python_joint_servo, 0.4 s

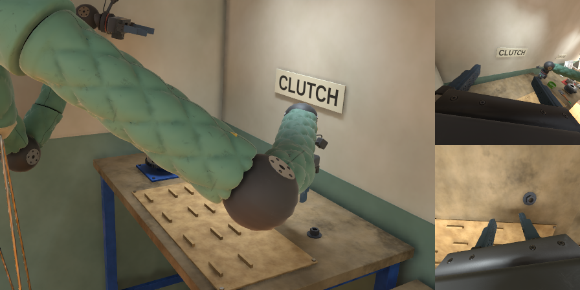R joints 44 40 -54 90 56 -91 -149, 810 -281 919, 2 1 -100, 13 -99 0, 49. L joints 19 11 24 125 67 -85 151, 720 348 1299, 74 -65 -18, -66 -75 2, 110. Torso joints 885. Camera -54 -1024 1416, 59 74 -31, 79 -61 4
right.servo_j([0.769, 0.701, -0.947, 1.574, 0.977, -1.581, -2.601])
right.gripper.move(0.049)
left.servo_j([0.331, 0.193, 0.418, 2.176, 1.164, -1.483, 2.630])
left.gripper.move(0.110)
torso.move(0.885)

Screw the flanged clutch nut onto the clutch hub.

right.servo_j([0.744, 0.729, -0.948, 1.473, 0.987, -1.503, -2.701])
